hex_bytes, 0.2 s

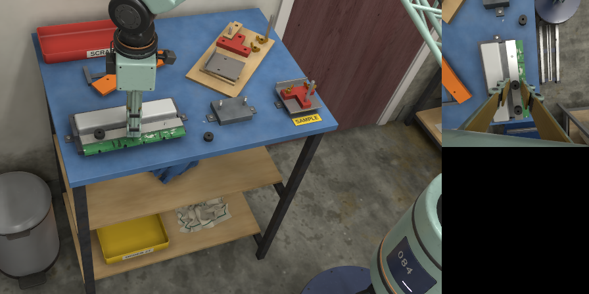R -73 918 814, 0 100 0, 13 0 -99, 34. Camera 1869, 12 76 63, 99 -15 0

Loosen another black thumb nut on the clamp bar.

8058047F67FF7FE9ADE46
